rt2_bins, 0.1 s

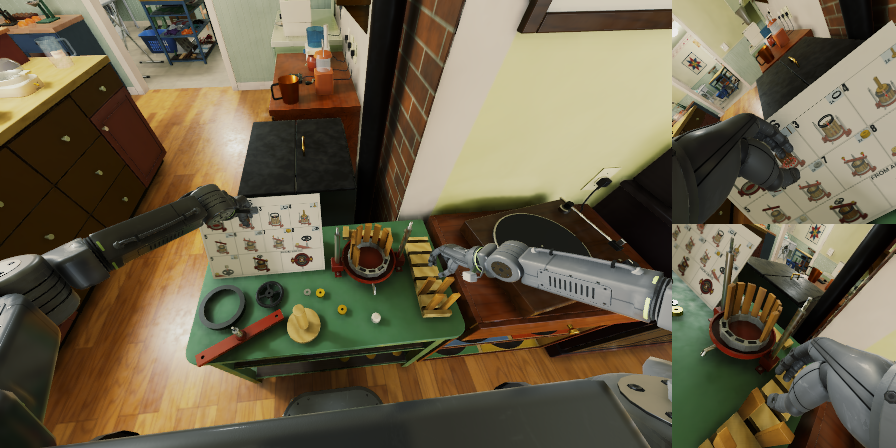R 430 -331 162, -6 21 -98, 97 26 -1, 24, tips 12 21 105, 20 58 105, 5 57 105, -8 34 56, -18 33 50. L 612 208 227, 1 -5 -100, -100 -6 -1, 20, tips 12 -23 105, 20 -55 106, 5 -56 105, -8 -33 56, -18 -33 50. Base. Head -6 52. Camera 129 -9 788, 62 -6 -78, -10 -99 0

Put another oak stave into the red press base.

0 125 121 126 130 129 113 180 128 128 128 128 128 128 128 128 128 128 128 128 128 128 128 128 128 128 128 128 128 191 128 128 128 128 128 128 128 128 128 128 128 128 128 128 128 128 128 128 128 128
